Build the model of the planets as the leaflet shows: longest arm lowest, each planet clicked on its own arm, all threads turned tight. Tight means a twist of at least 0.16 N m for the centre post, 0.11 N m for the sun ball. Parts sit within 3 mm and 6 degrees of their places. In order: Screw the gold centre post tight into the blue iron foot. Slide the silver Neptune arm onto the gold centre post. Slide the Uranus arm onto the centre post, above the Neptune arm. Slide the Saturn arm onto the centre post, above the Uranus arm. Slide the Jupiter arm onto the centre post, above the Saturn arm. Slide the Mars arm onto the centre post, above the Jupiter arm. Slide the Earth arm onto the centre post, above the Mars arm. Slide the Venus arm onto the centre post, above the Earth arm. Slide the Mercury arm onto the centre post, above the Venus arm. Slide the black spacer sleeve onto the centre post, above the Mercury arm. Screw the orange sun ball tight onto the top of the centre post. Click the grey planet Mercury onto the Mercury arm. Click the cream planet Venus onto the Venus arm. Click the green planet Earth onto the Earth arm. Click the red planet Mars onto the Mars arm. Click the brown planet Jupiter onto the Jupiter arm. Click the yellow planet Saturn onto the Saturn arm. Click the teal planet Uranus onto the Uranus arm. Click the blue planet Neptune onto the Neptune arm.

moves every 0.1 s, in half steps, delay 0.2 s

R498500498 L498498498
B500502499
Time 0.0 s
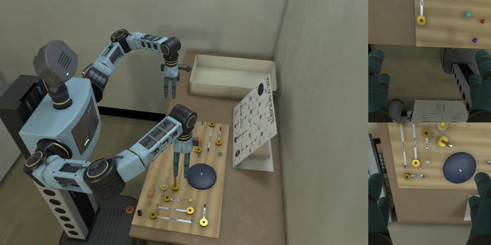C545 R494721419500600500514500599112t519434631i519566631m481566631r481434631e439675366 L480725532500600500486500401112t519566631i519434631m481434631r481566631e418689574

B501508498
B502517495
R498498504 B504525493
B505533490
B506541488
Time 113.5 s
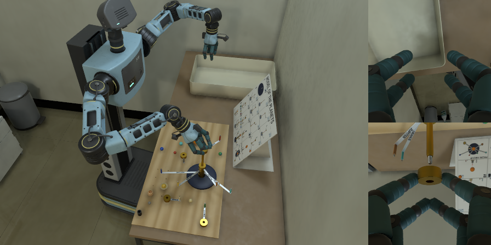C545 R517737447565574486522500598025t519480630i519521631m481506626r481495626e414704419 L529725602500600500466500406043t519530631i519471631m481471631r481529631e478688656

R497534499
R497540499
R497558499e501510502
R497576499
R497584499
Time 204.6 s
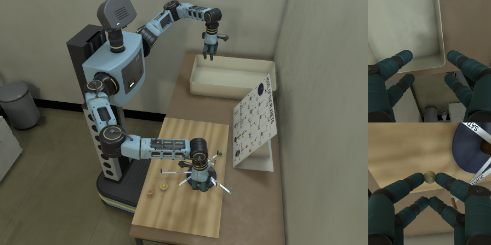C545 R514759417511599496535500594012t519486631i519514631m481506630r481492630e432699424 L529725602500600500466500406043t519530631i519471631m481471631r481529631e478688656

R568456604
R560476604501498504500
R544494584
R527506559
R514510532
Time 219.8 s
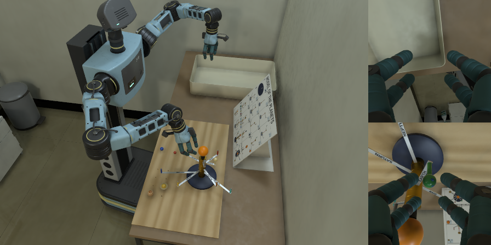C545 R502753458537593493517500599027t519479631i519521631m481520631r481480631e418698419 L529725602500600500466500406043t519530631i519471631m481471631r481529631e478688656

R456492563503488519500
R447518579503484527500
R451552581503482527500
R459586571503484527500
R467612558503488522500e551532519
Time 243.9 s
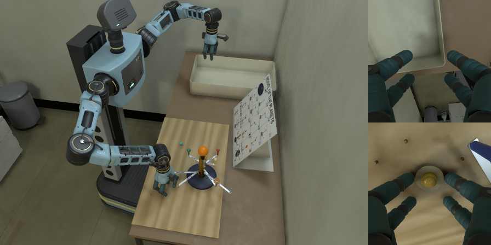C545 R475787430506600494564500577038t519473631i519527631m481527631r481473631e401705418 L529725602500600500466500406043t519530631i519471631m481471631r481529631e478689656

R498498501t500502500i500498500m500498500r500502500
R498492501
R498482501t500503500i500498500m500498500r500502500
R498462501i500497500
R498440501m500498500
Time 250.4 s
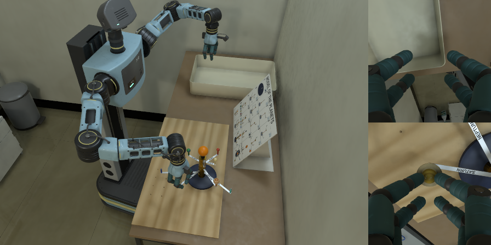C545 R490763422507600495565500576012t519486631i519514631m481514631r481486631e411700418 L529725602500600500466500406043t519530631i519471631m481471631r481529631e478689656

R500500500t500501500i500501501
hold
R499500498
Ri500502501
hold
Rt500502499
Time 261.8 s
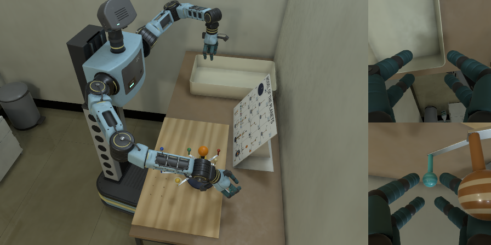C545 R546767419565575514479500598027t518478631i519522631m481516630r481483630e436712427 L529725602500600500466500406043t519530631i519471631m481471631r481529631e478688656

R491482501i500499500
R486462500i500499500
R477444506501502502500
R471432515499506503500
R462416533500514507500
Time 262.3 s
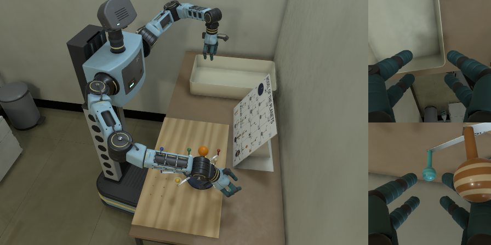C545 R545764419565575514479500598030t518477631i519523631m481522631r481477631e435711426 L529725602500600500466500406043t519530631i519471631m481471631r481529631e477688656

R453400551499520510500
R441390566500524514500
R434390574500526517500e465444487
R424398577499526520500e473450492
R415410581500526522500e478452496
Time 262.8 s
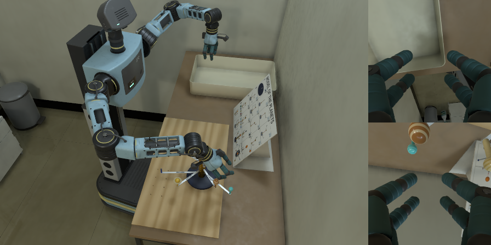C545 R535744428561579505491500600030t518477631i519523631m481523631r481477631e425702421 L529725602500600500466500406043t519530631i519471631m481471631r481529631e478688656

R403436585502522525500
R392460587502520528500
R388496588503514529500
R388526585503510529500
R394556583505506528500
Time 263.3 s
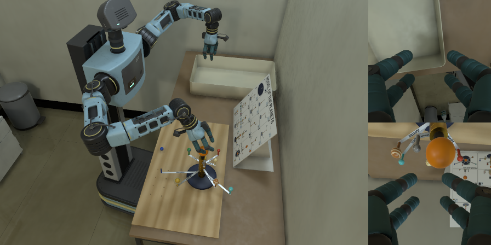C545 R515730445548587496509500600030t518477631i519523631m481523631r481477631e419693420 L529725602500600500466500406043t519530631i519471631m481471631r481529631e478688656

R398576581505504528500
R405592581505502528500e502510499
R411600579505502525500
R418604579504500524500
R422608577505500521500
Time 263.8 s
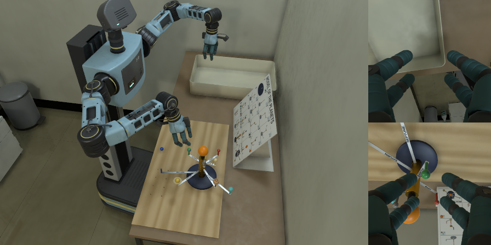C545 R493743463531595496514500599030t518477631i519523631m481523631r481477631e416694419 L529725602500600500466500406043t519530631i519471631m481471631r481529631e478688656

R424610577505498521500
R428612575503498519500
R434608571504498517500
R443600562503500515500
R456578546503500512500
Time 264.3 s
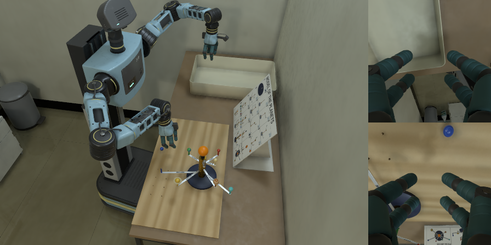C545 R477767479516599498513500599030t518477631i519523631m481523631r481477631e422700420 L529725602500600500466500406043t519530631i519471631m481471631r481529631e478688656

R472556531
R484530516
hold
hold
hold
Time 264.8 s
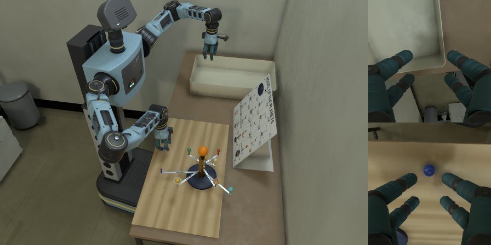C545 R470781488509600499513500599030t518477631i519523631m481523631r481477631e429708423 L529725602500600500466500406043t519530631i519471631m481471631r481529631e478688656

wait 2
R499504498
R499510498e505500504
R501520497498500501500e509500503
R501526497
R502524499
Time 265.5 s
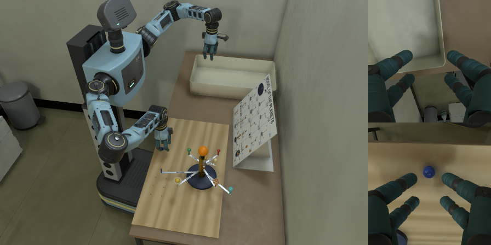C545 R470783488509600499513500599030t518477631i519523631m481523631r481477631e429709423 L529725602500600500466500406043t519530631i519471631m481471631r481529631e478688656

R500518500
R499510498
hold
hold
hold
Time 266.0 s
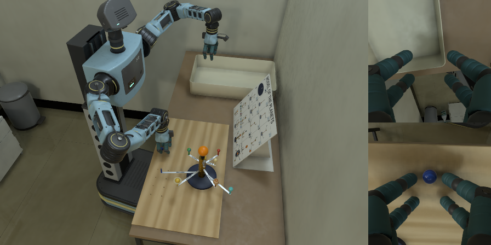C545 R470787487509600498513500599030t518477631i519523631m481523631r481477631e431710424 L529725602500600500466500406043t519530631i519471631m481471631r481529631e478688656

R498500501t500505500i500494500m500494500r500505500
Rt500511500i500488500m500488500r500512500
Rt500511500i500488500
Rt500502499i500496499m500496499r500504499
Rt500501499i500496498m500497499r500502499
Rt500504498i500493497m500496498r500504498
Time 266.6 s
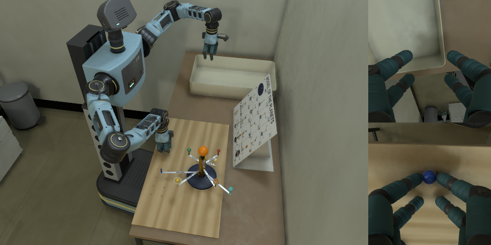C545 R470787487509600498513500599015t518485631i519516631m481514631r481486631e431710424 L529725602500600500466500406043t519530631i519471631m481471631r481529631e478688656

R497498499t500506499i500494498
R497492499
R499484498
R499472491t500504499i500494498m500499500r500501500
R499460481
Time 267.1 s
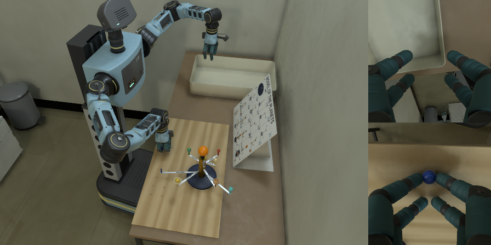C545 R470787487509600499513500599014t518485631i519515631m481509629r481490629e430710424 L529725602500600500466500406043t519530631i519471631m481471631r481529631e478688656

R501446456
R504434430
R507426403
R508422391
R511426384500500500500
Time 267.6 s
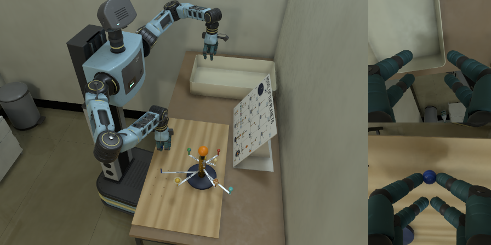C545 R471778481509600499513500599014t518485631i519515631m481508629r481491629e423705421 L529725603500600500466500406043t519530631i519471631m481471631r481529631e478688656

R513436383
R509462385
R506490395
R502514421498500501500
R501522451
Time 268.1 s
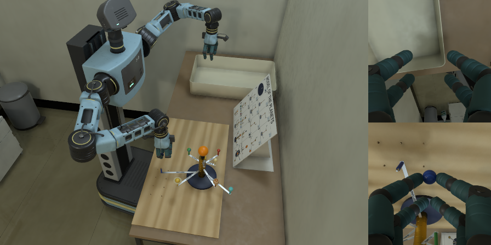C545 R474763457509600500513499599014t518485631i519515631m481508629r481491629e404700417 L529725602500600500466500406043t519530631i519471631m481471631r481529631e478688656

R498518479
hold
R497502499
hold
hold
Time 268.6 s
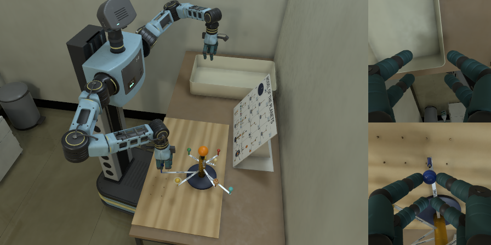C545 R474766446509600499513500599014t518485631i519515631m481508629r481491629e399700418 L529725602500600500466500406043t519530631i519471631m481471631r481529631e478688656

R497500499
R496504501
R494506502
R492508503
R494510502
R494512502
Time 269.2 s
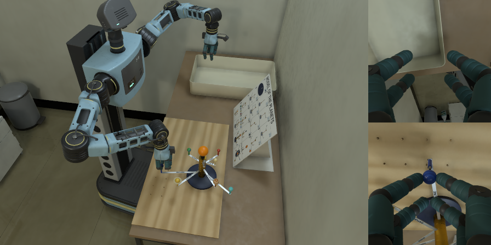C545 R474767446509600499513500599014t518485631i519515631m481508629r481491629e399700418 L529725602500600500466500406043t519530631i519471631m481471631r481529631e478688656

R496512501
R497512499
R497512499
R498512501
R498512501
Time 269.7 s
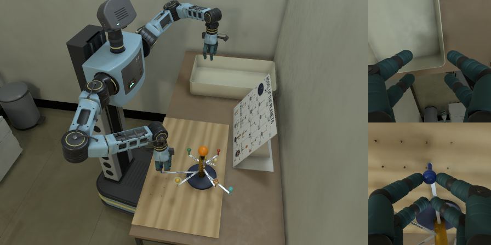C545 R473770446509600499513500599014t518485631i519515631m481508629r481491629e399701418 L529725602500600500466500406043t519530631i519471631m481471631r481529631e478688656

R498512501
R497514499
R497514499
R497514499
R497512499
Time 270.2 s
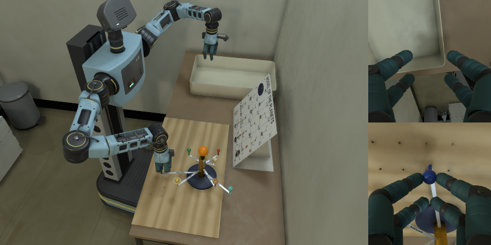C545 R473772447509600499513500599014t518485631i519515631m481508629r481491629e399702418 L529725602500600500466500406043t519530631i519471631m481471631r481529631e478688656

R497510499
R498506501
R497500499
hold
R499500498
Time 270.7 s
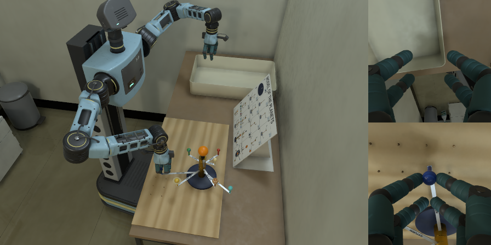C545 R473774447508600499513500599014t518485631i519515631m481508629r481491629e399702418 L529725602500600500466500406043t519530631i519471631m481471631r481529631e478688656

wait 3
R498494501
R498488501
R498482501
R497480499
hold
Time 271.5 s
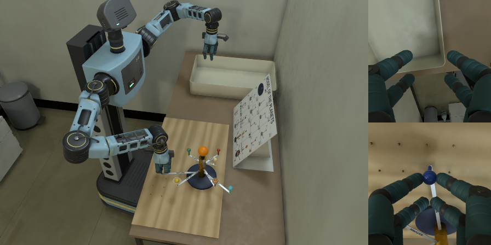C545 R473773446508600499513500599014t518485631i519515631m481508629r481491629e399702418 L529725602500600500466500406043t519530631i519471631m481471631r481529631e478688656

R497492499
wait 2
Rt500502499i500497499
Rt500499500i500499500
Rt500498500i500502500m500502500r500498500
Rt500496500i500504500m500505500r500495500
Rt500494500i500507500m500510501r500491501
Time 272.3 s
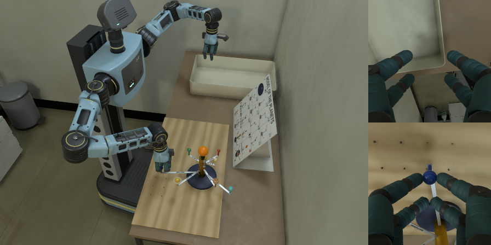C545 R473771446509600499513500599016t518484631i519516631m481508629r481491629e398701418 L529725602500600500466500406043t519530631i519471631m481471631r481529631e478688656

Rt500496500i500504500m500510501r500491501
Rr500492502
Rm500505501r500495501
R498492501
R498482501
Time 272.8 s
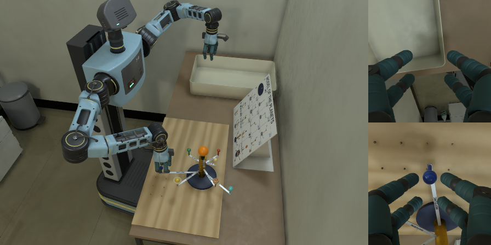C545 R473771446509600499513500599027t518479631i519522631m481519630r481481631e398701418 L529725602500600500466500406043t519530631i519471631m481471631r481529631e478688656

R498460494r500499500
R499436484501502502500
R502406467501504502500
R505384453499508503500
R510372443498508501500
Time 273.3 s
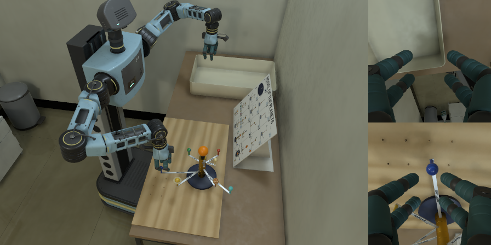C545 R473763445508600499514500599027t518479631i519522631m481521631r481479631e397700418 L529725602500600500466500406043t519530631i519471631m481471631r481529631e478688656

R510372440500508500500
R509390448
R506418462500504500500
R504450478
R501474490
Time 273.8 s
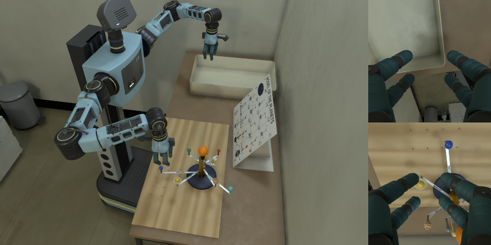C545 R475738433508600499519499598027t518479631i519522631m481521631r481479631e396697418 L529725602500600500466500406043t519530631i519471631m481471631r481529631e478688656

R501490497
hold
hold
hold
hold
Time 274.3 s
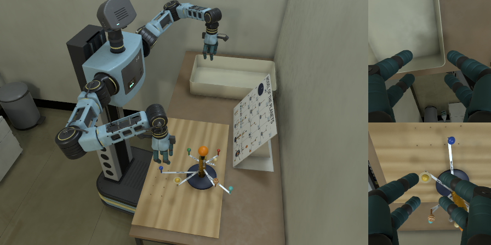C545 R475733431508600499519500598027t518479631i519522631m481521631r481479631e398696418 L529725602500600500466500406043t519530631i519471631m481471631r481529631e478688656

hold
hold
hold
hold
hold
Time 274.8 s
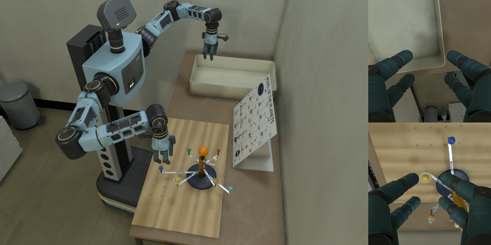C545 R475733431508600498519500598027t518479631i519522631m481521631r481479631e398696418 L529725602500600500466500406043t519530631i519471631m481471631r481529631e478688656

done
